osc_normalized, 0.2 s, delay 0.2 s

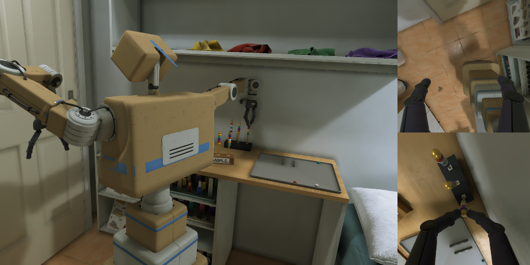R 40 -818 173, 0 1 -100, -16 -99 -1, 9, tips 0 -13 146, 0 13 146. L 409 217 137, 0 0 -100, 0 -100 0, 126, tips 0 75 146, 0 -74 147. Base. Camera -703 688 521, 58 -77 -25, -79 -61 5

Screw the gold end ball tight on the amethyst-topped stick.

[0.000, 0.000, 0.000, 0.000, 0.000, 0.000, 0.72, 0.000, -0.034, 0.003, 0.000, 0.033, 0.004, 0.000, 0.000, 0.000, 0.000, 0.000, 0.000, -1.00, 0.000, 0.000, 0.000, 0.000, 0.000, 0.000, 0.000, 0.000, 0.000]
